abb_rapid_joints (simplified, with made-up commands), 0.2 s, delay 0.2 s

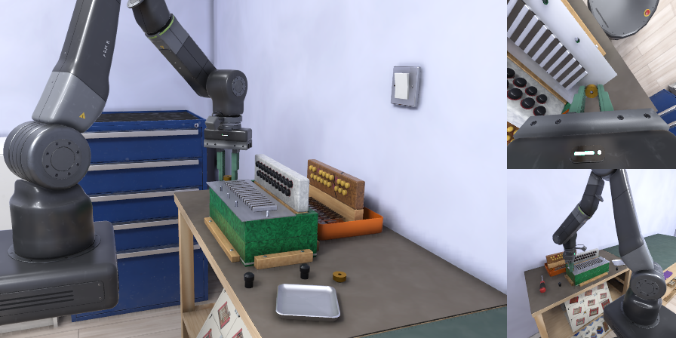R joints -30 31 100 0 48 155, 453 155 111, 0 0 -100, -82 58 0, 22. Torso joints 487. Base. Camera 161 -893 387, 32 92 -23, 95 -32 1
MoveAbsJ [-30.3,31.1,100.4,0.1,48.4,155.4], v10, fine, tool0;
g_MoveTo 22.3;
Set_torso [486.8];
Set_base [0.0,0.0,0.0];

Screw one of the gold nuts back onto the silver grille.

MoveAbsJ [-30.3,31.1,100.4,0.1,48.5,160.9], v10, fine, tool0;
g_MoveTo 32.3;
